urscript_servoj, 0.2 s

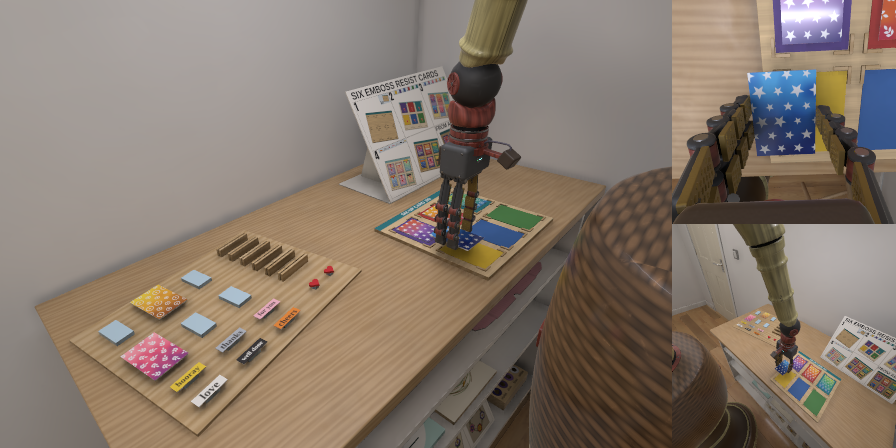R joints 29 16 62 83 2 19 -29, 439 -224 69, 0 1 -100, -5 -100 -1, 59. Torso joints 410. Base. Camera 119 435 489, 61 -62 -49, -73 -68 -5
servoj([0.5114, 0.2720, 1.0785, 1.4547, 0.0362, 0.3370, -0.4981])
rq_move(140)
set_torso([0.410])
set_base([0.000, 0.000, 0.0000])

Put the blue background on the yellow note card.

servoj([0.5730, 0.3135, 1.0846, 1.4287, 0.0022, 0.3162, -0.5271])
rq_move(147)
set_base([0.000, 0.000, 0.0001])
